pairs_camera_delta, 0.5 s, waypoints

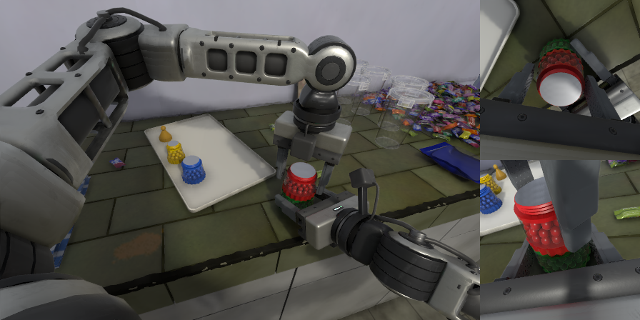R 116 72 448, -41 -26 87, 90 -27 34, 69. L 116 37 418, 0 79 61, 84 33 -43, 69. Base. Head 34 38. Camera 356, 0 -79 -61

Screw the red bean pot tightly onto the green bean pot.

R: position x=+0 y=+0 z=+0 rotation rx=+0.1 ry=+0.0 rz=+0.0 grip=-6 | L: position x=+1 y=+0 z=+0 rotation rx=+0.0 ry=-49.3 rz=-38.1 | base forward=+0 left=+0 turn_left=+0.0 | head pan=-0.1 tilt=+0.0
